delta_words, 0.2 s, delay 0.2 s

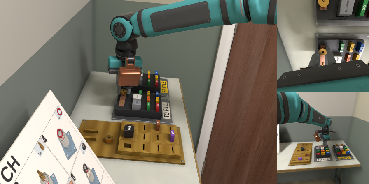R -18 467 902, 0 100 -1, 98 0 20, 23. Camera 521, 3 46 89, 100 -7 0

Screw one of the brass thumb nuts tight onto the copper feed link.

R down 1 cw 61 close 23
